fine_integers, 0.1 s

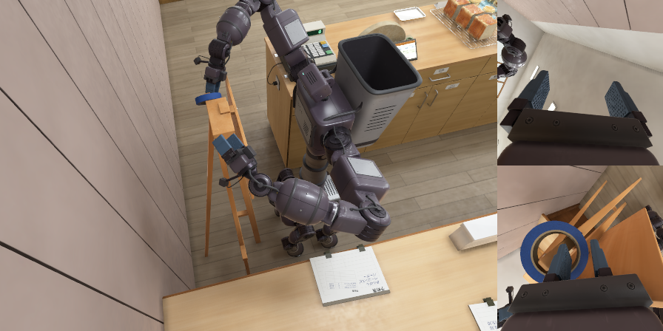R 506 -148 1462, 36 30 -88, -51 -73 -46, 34. L 506 289 1638, 41 -82 41, 39 56 73, 94. Camera 528 901 2378, -8 -56 -82, -97 23 -6
50628,-14847,146201,-25654,8483,-3502,3407,50626,28927,163816,9803,6100,-1613,9390

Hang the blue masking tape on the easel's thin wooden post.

50429,-14964,146999,-25636,8479,-3509,3407,50603,28947,163829,9818,6100,-1619,9390
